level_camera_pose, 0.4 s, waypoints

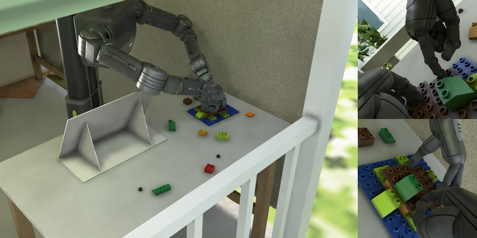R 123 1032 1615, -6 100 -8, 57 10 81, 0, tips 28 65 79, 22 89 103, 5 34 54, -8 32 50, -18 31 46. L 164 1037 1717, 11 99 -13, -65 16 74, 63, tips 11 1 105, 18 -70 107, 4 -80 106, -10 -82 103, -23 -80 90. Base. Camera 1077, 0 55 84, 100 0 0
R531758654494600492557510581000t500500500i500500500m500500500r500500500l500500500 L541759679511599487435516574063t500500500i500500500m500500500r500500500l500500500 B500500500

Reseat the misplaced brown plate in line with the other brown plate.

R530761653491599487556515582000i504487503r500500501 L542758679511599487435517574081t501519493i500472492m500481495r500483495l500487492
